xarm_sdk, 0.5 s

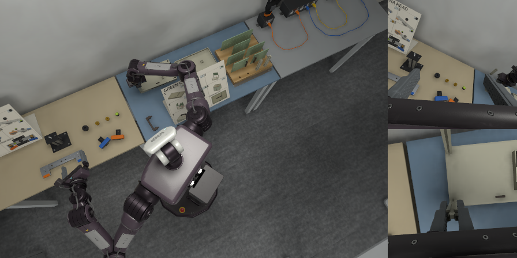R 592 -328 926, 26 -18 -95, -55 -83 0, 15. L 456 242 1244, 80 -43 -42, -31 -89 33, 110. Base. Camera -86 93 2406, 14 -24 -96, -84 -55 2
right.set_servo_cartesian([592.0, -327.8, 925.5, 179.9, -18.4, -33.5])
right.set_gripper_position(120)
left.set_servo_cartesian([455.6, 242.0, 1244.1, 141.7, -58.0, 14.9])
left.set_gripper_position(850)
base.move(0.0, 0.0, 0.0)

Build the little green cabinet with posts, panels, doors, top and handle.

right.set_servo_cartesian([592.0, -328.3, 924.8, 179.8, -18.1, -33.4])
right.set_gripper_position(312)
left.set_servo_cartesian([455.5, 241.3, 1244.6, 141.8, -58.1, 14.8])
